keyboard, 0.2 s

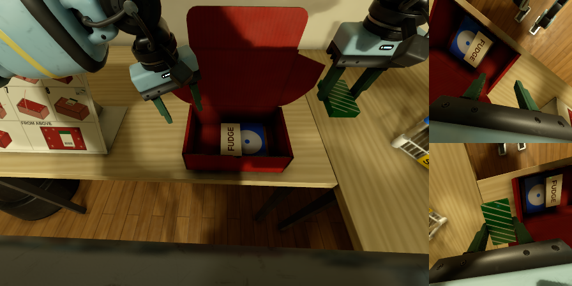R 249 241 286, 0 100 1, -100 0 3, 50. L -69 287 283, 17 99 0, -92 16 -37, 62. Base. Head 2 56. Camera 1241, 0 83 57, 100 0 0

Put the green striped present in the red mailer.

R> a47 f28 s1 x1 L> a24 r5 w3 k2 q9 l3
